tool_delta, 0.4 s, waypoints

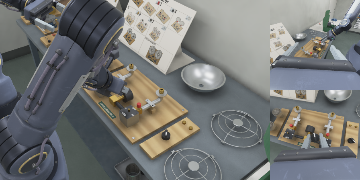R -54 639 759, 38 74 55, 82 0 -57, 30. L -272 469 945, 88 26 -40, -43 7 -90, 110. Base. Camera 765, 0 65 76, 100 1 0

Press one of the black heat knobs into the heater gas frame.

R529388526468499535470 L500500499500500500500 B500500500
